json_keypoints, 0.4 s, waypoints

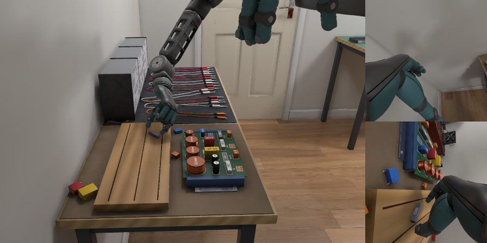R 412 -322 52, 66 22 -72, -31 95 1, 37, tips 15 11 125, 15 82 126, 6 43 74, -10 40 66. L 449 242 459, 0 0 -100, -100 0 0, 96, tips 15 12 123, 21 -106 124, 4 -106 125, -13 -107 122. Base. Camera 702 497 514, -38 -81 -45, -90 43 -1
{"right": {"points": [332.5, -348.9, 138.0, 420.6, -349.0, 51.8, 403.0, -295.2, 52.3], "thumb": [14.8, 11.2, 124.6], "index": [14.7, 82.3, 125.6], "middle": [6.1, 43.3, 74.3], "ring": [-9.9, 40.3, 65.8]}, "left": {"points": [448.7, 242.5, 579.2, 390.7, 242.5, 459.2, 506.7, 242.5, 459.2], "thumb": [15.1, 12.0, 123.1], "index": [21.1, -105.7, 124.2], "middle": [4.0, -106.2, 125.3], "ring": [-12.5, -106.9, 121.5]}, "base": [0.0, 0.0, 0.000]}

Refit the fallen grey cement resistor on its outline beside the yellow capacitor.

{"right": {"points": [331.0, -350.4, 119.7, 421.4, -350.4, 35.9, 403.7, -296.3, 36.0], "thumb": [14.8, 11.3, 124.6], "index": [14.7, 82.9, 125.6], "middle": [6.1, 43.3, 74.4], "ring": [-9.9, 40.7, 65.6]}, "left": {"points": [448.7, 242.5, 579.3, 390.7, 242.5, 459.3, 506.7, 242.5, 459.3]}, "base": [0.1, 0.1, 0.000]}
